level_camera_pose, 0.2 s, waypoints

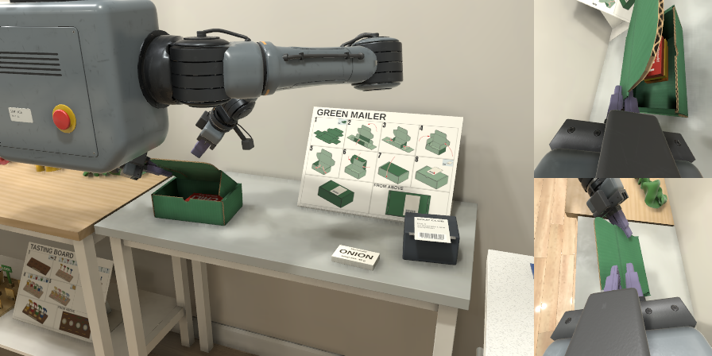R -191 403 1235, -54 71 46, 30 -35 89, 14. L -301 496 1328, 85 44 29, -20 78 -59, 7. Base. Camera 616, -1 37 93, 100 3 0
R452601559446571546530465589014 L425624582585544529480578441007 B500500500

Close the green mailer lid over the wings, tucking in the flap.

R440600563445571543531469590014 L425624582585543529480579441005
